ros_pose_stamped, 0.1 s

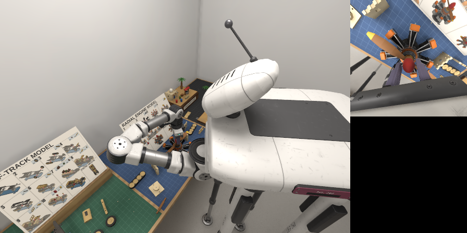R 388 -264 159, -2 -1 -100, 37 -93 0, 38. Base. Camera 283 451 965, 12 -75 -65, -99 -12 -3
pose: {position: {x: 0.3876, y: -0.2636, z: 0.1585}, orientation: {x: 0.982, y: 0.190, z: -0.009, w: 0.002}}
gripper: {position: 0.0377}
base: {forward: 0.0000, left: 0.0000, turn_left: 0.000}

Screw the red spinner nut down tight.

pose: {position: {x: 0.3879, y: -0.2636, z: 0.1586}, orientation: {x: 0.954, y: 0.299, z: -0.008, w: 0.003}}
base: {forward: -0.0001, left: -0.0001, turn_left: 0.000}
